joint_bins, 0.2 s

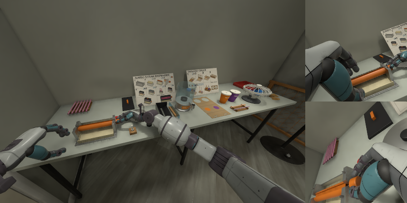R joints 69 28 -46 89 69 -36 73, 834 61 71, -4 97 -25, 94 -5 -34, 27, tips 22 34 153, 31 78 154, 5 86 156. L joints 30 24 17 143 40 -74 16, 598 274 208, 49 -30 -82, -86 1 -51, 46, tips 21 -24 153, 30 -91 155, 6 -91 154. Torso joints 415. Base. Camera 230 -24 588, 81 -23 -54, -27 -96 0

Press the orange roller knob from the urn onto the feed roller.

127 132 130 129 134 127 124 62 128 126 128 128 130 128 128 130 128 128 128 128 128 128 128 128 100 128 128 128 128 128 128 128 128 128 128 128 128 128
